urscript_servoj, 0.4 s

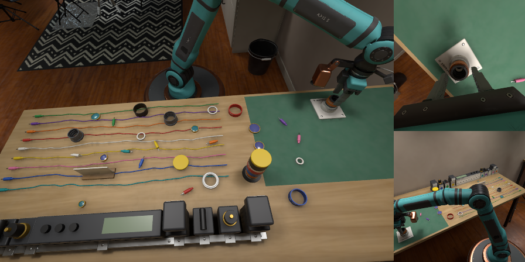R joints -61 20 87 0 73 168, 446 685 839, 0 0 -100, 95 -30 0, 56. Base. Camera 961 160 1432, -52 -5 -85, -2 100 -5
servoj([-1.0577, 0.3473, 1.5200, 0.0022, 1.2737, 2.9313])
rq_move(124)
set_base([0.000, 0.000, 0.0000])

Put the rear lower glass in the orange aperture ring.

servoj([-1.0120, 0.2887, 1.5028, 0.0026, 1.3501, 2.9289])
